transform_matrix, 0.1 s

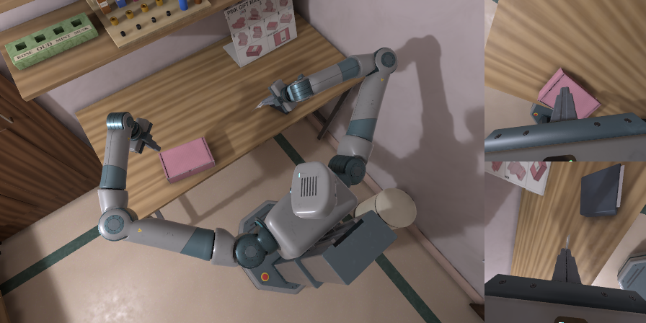R 535 -227 192, 56 11 -82, -81 -16 -57, 0. L 650 287 162, -5 -20 -98, 59 -79 14, 0. Base. Camera 41 302 1205, 30 -24 -92, -61 -79 1
right matrix: 0.196 -0.806 0.559 0.535 -0.981 -0.164 0.108 -0.227 0.005 -0.569 -0.822 0.192; gripper: 0.000
left matrix: 0.803 0.594 -0.047 0.650 0.575 -0.793 -0.202 0.287 -0.157 0.136 -0.978 0.162; gripper: 0.000
base: 0.000 0.000 0.000

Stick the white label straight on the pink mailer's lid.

right matrix: 0.127 -0.828 0.546 0.540 -0.992 -0.105 0.072 -0.151 -0.002 -0.551 -0.834 0.190
left matrix: 0.803 0.594 -0.047 0.649 0.575 -0.792 -0.204 0.288 -0.158 0.137 -0.978 0.162
